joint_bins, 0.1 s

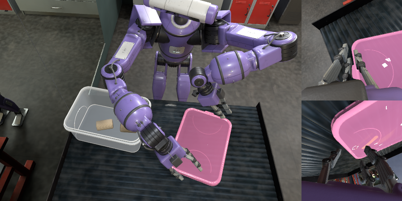R joints 110 44 -69 60 112 -63 2, 765 55 48, 17 59 -79, -59 70 40, 70. L joints 137 67 -106 128 -90 102 -23, 479 224 45, 17 60 -78, 96 -28 0, 14. Torso joints 447. Camera 1069 -71 932, -58 -5 -81, -9 100 0

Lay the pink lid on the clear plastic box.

127 129 128 130 128 129 129 139 128 126 127 126 127 127 128 29 129
